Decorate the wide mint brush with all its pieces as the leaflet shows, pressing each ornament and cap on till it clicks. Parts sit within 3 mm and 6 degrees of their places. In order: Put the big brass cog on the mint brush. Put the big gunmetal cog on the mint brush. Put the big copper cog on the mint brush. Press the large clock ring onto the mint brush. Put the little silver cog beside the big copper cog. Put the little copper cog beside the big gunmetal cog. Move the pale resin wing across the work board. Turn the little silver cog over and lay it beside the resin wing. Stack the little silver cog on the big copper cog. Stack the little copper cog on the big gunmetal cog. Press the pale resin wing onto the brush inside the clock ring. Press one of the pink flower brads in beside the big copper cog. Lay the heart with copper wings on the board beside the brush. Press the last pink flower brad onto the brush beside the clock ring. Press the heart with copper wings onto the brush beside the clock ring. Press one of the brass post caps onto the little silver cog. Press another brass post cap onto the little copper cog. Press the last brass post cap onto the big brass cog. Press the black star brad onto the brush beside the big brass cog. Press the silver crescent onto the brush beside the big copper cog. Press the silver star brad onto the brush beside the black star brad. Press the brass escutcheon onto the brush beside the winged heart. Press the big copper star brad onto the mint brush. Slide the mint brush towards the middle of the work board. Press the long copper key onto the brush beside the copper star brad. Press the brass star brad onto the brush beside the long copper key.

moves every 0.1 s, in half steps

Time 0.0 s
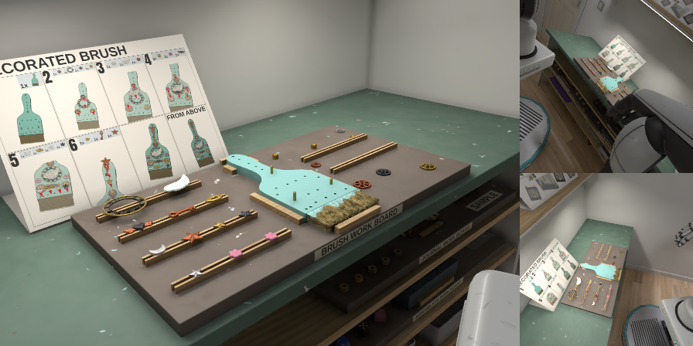C524 R643529365500600500412500547136t521485675i530648677m506649678r482650673l460647646e587435309

R497498499
B500495500
B499482500
B498467500
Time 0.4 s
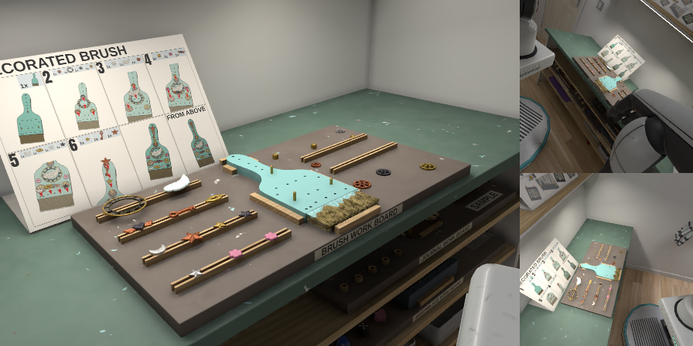C524 R645528369500600501412500547136t521485675i530648677m506649678r482650673l460647646e589435311

B498460501
B498463501
B499478500
hold
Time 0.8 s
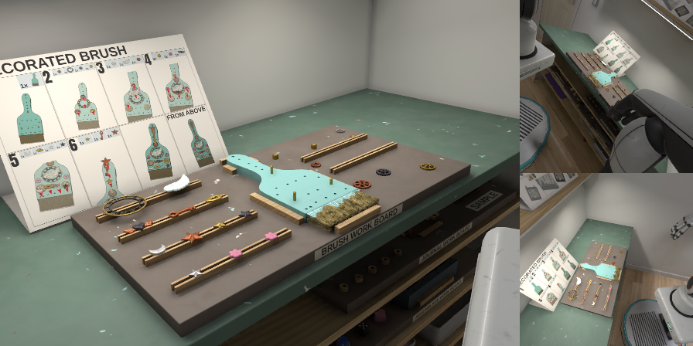C524 R653529381499600500412500547136t521484675i530648677m506649678r482650673l460647646e596435324

hold
hold
hold
hold
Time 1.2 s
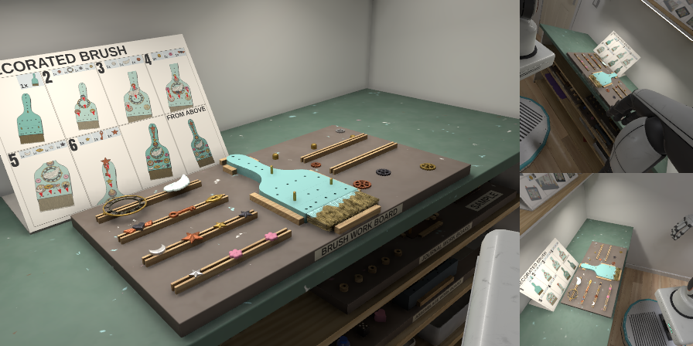C524 R652529380500600500412500547136t521484675i530648677m506649678r482650673l460647646e596435323

hold
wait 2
Ri499500500m500491500r500498500
Ri496500500m500463493r500472500l501489505
Ri493500499m501428466r501427480l505450508
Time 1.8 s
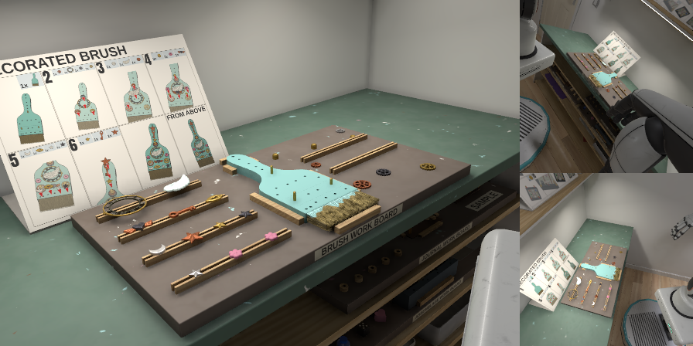C524 R652529380500600500412500547136t521485675i529648677m506635677r482642673l460645647e596435324

Ri493500499m503427436r503413438l510414480
Rm503455443r503442426l509423439
Rr502481446l506461437
Rm500497490l500495460
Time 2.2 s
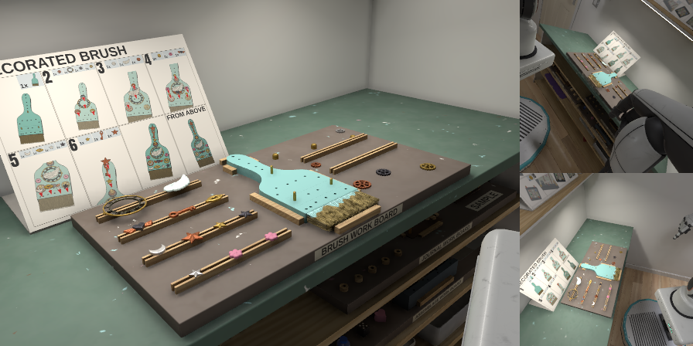C524 R652528380500600500412500547100t521484675i522648676m508563613r485557600l470553598e596435324

Rm500499493r501500494l501501491
Rl501500497
Rl501501498
R493498505t500505501i500488502l500502496
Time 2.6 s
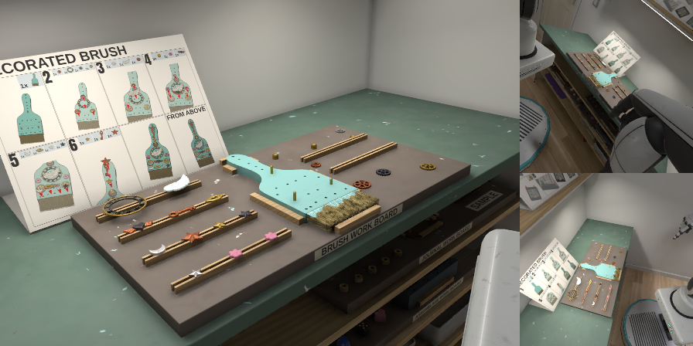C524 R652529380500600500412500547100t521484675i522648676m508562606r486557595l470554587e596435324

R486494512t500510501i500482502
R476492521500502500500t500512501i500483501
R466492532t500513500i500487500
R460496541t500513500i500487500
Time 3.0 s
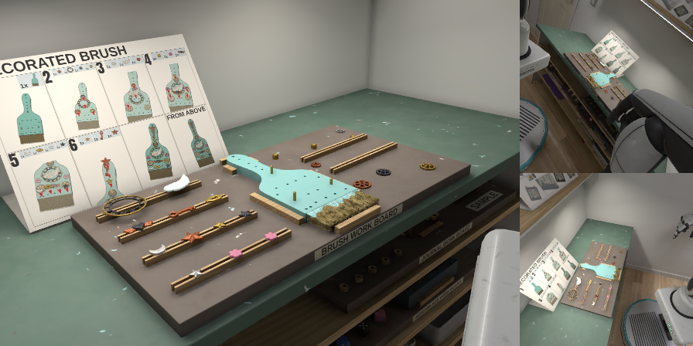C524 R648527385500600500412500548076t522498677i522628678m508562606r486557594l470556584e594434324

R454496546t500513500i500487500
R452496547503502501500t500513500i500487496
R452496547t500512500i500488489
R453496549t500511499i501488481
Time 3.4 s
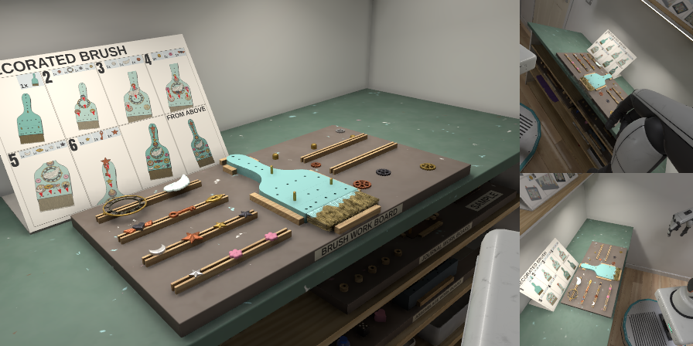C524 R638527395499600500413499548051t522514677i522610673m508562606r486557594l470556584e590433326

R453498549t500510494i502489483
R451498548503502501500t500510487i502490490
R451498548t501509483i501496497
R452496547503502501500t500504490i501496499
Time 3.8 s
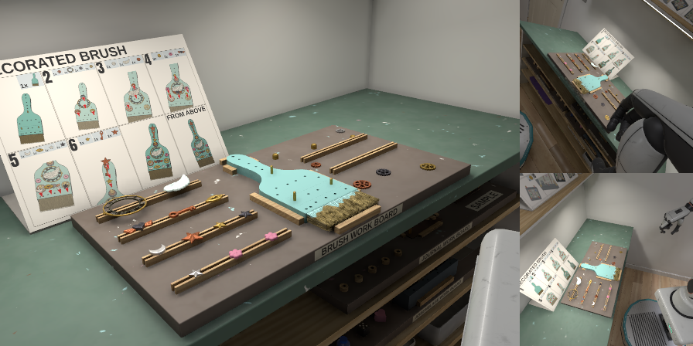C524 R628527406499600500413499549030t522528664i524597657m508562606r486557594l470556584e587433328

R453498549t501506490i500497500
R453498549503502501500t501510494
R455498548t500505499i500496498m500500498r500500498l500500499
R452498547503502501500t500498500i500499500m500501500r500500499l500499500
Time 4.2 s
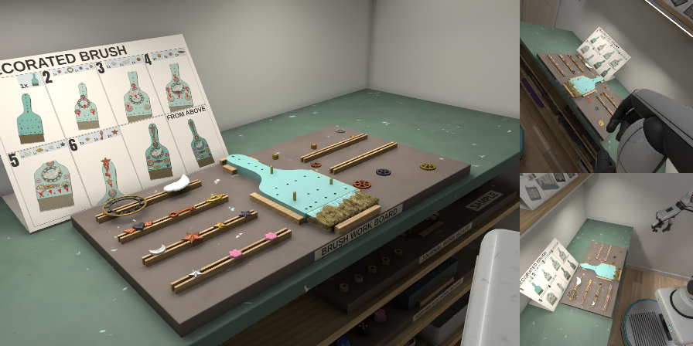C524 R618527417499600500414499550020t523537655i524594656m509562605r486557594l470556584e585433331

R452500547t500499499
R453500549m500500501l500500501
R455500548503502501500t501504499
R453500549t501508498i501494498m500500499r500501499l501501499
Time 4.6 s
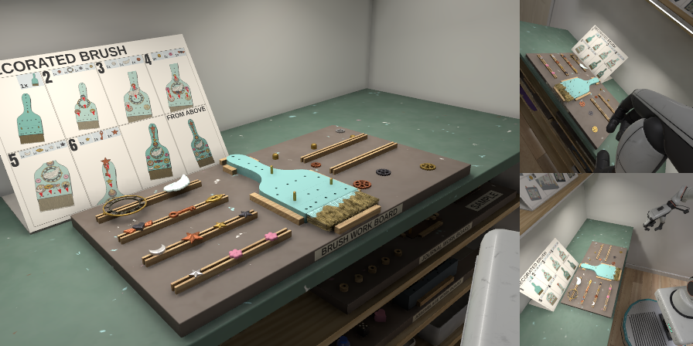C524 R609527428499600500414499551021t523536655i524594657m509562605r486557593l469555585e583434335

R453500549t502515496i502487495m500500496r500501496l501501496
R453500549503502501500t500501500i500499500m500501500r500500501l501500500
R453500549i499505502m500500502
R452500547
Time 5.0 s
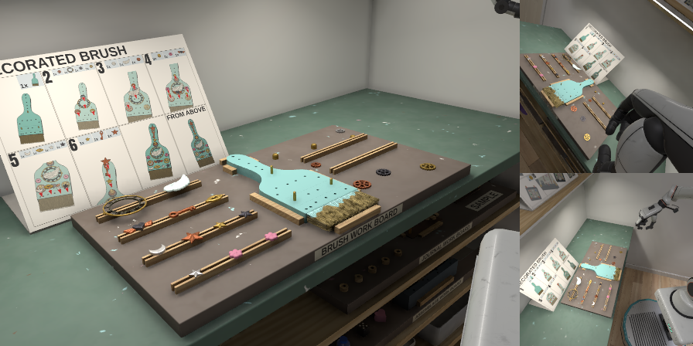C524 R599528439498600500415499552013t524542654i525591656m509562604r486557593l470556584e581436340

R452500547l500500501
R453502549504502502500
R455502548
R455502548503502501500
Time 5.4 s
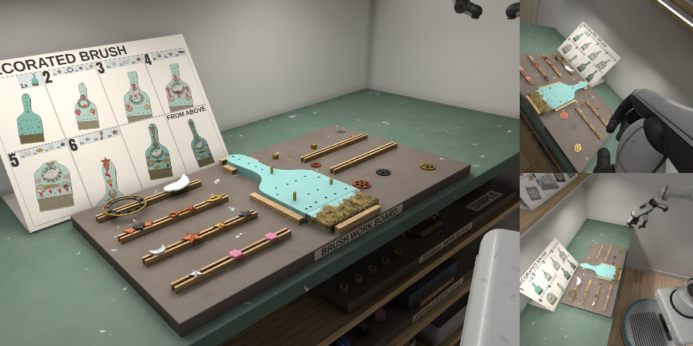C524 R590528448498600500415498553017t524539654i524594657m509562606r486557594l470556585e580438346

R455502548
R457504544503502501500
R464506536
R473506528
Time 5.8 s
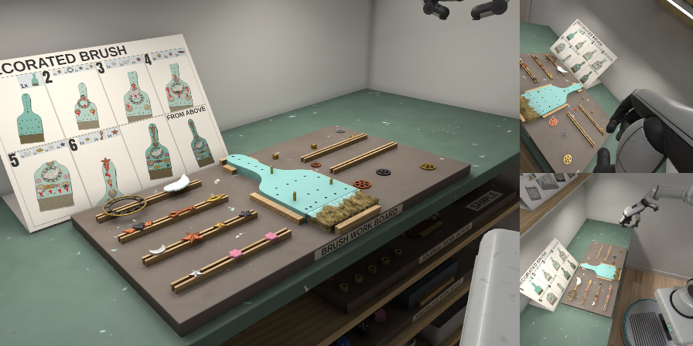C524 R580529459498600500416498554018t524539654i524594657m509562606r486557594l470556585e578441351

R482506520503502501500
R490502510
R496500501
R499500498503500501500
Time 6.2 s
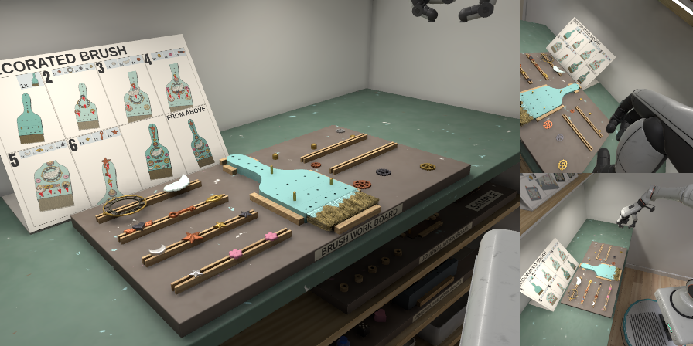C524 R577530462498600501416497554018t524539654i524594657m509562606r486557594l470556585e578442353

hold
hold
hold
hold
R498496497
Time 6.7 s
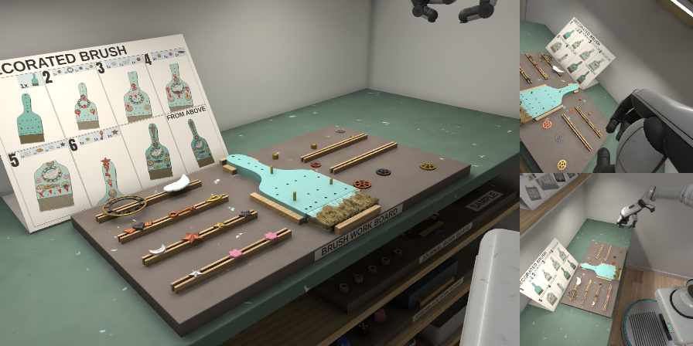C524 R577530462497600502416497554018t524539654i524594657m509562606r486557594l470556585e578442353

hold
hold
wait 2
R499504498
R499512498e500516500
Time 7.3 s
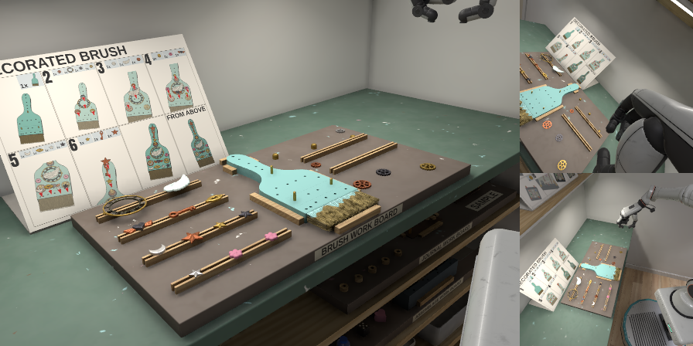C524 R577530462497600502416497554018t524539654i524594657m509562606r486557594l470556585e578441353

R499524498e500530500
R501534497e500538500
R501542497e501540502
R499552498e502544503
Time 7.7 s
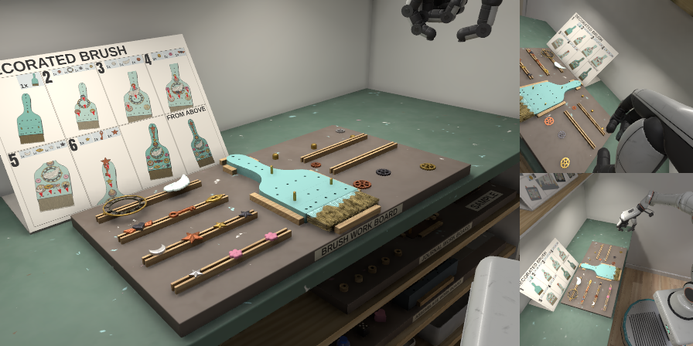C524 R577540462497600502416497554018t524539654i524594657m509562606r486557594l470556585e578449353

R499548498e501542502
R498542497e500542500
R498538497e500542500
R499538498e500542500
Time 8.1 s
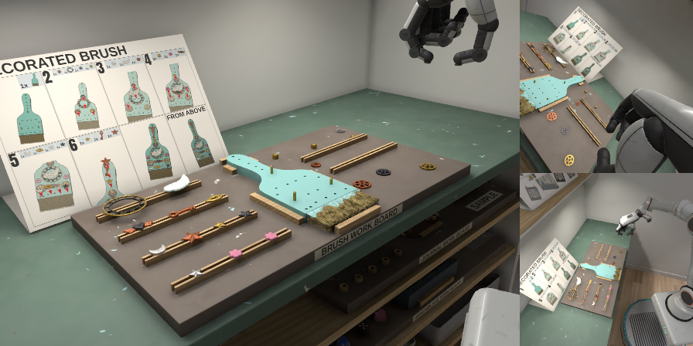C524 R577549462497600502416497554018t524539654i524594657m509562606r486557594l470556585e578458353

R499540498e501542502
R499540498e500542500
R499540498e500542500
R499540498e500542500
